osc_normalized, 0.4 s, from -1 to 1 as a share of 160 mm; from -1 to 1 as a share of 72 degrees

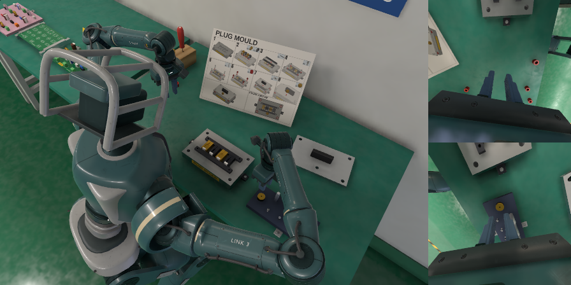R 375 -227 116, 0 0 -100, 99 15 0, 20. L 310 245 179, 2 -1 -100, -100 -1 -2, 24. Base. Camera -48 -517 944, 37 49 -79, 82 -57 2

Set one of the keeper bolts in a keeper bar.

[-0.058, -0.263, -0.222, 0.000, 0.000, -0.087, 0.64, 0.000, 0.002, -0.001, 0.000, 0.000, 0.000, 0.57, 0.000, 0.000, 0.000]
